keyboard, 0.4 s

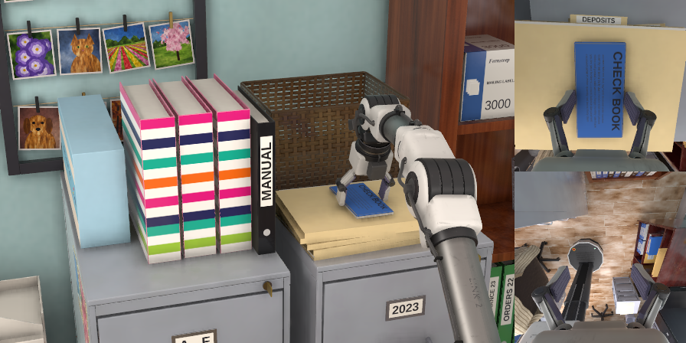R 653 788 1544, 0 100 0, 96 0 28, 96. L 209 691 1617, -8 93 35, 97 0 24, 79. Camera 761, 0 36 93, 100 1 0

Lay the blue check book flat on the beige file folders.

R> f1 w1 L> f1 w1 x6
